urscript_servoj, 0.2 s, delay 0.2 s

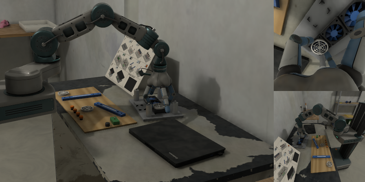R joints -36 63 58 70 0 53 -9, 631 -123 51, 0 0 -100, 95 -31 0, 58, tips 0 -38 158, 124 0 138, 0 39 158, -124 0 138. Torso joints 577. Base. Camera -310 -1392 641, 51 80 -32, 84 -54 1
servoj([-0.6368, 1.1023, 1.0072, 1.2181, 0.0065, 0.9164, -0.1532])
rq_move(163)
set_thumb([0.000, -0.038, 0.158])
set_index([0.124, 0.000, 0.138])
set_middle([0.000, 0.039, 0.158])
set_ring([-0.124, 0.000, 0.138])
set_torso([0.577])
set_base([0.000, 0.000, 0.0000])

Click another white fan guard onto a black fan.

servoj([-0.6936, 1.1653, 0.8640, 1.3082, -0.0064, 0.9737, -0.0969])
rq_move(134)
set_thumb([0.000, -0.048, 0.157])
set_middle([0.000, 0.047, 0.157])
set_base([0.000, 0.000, -0.0003])
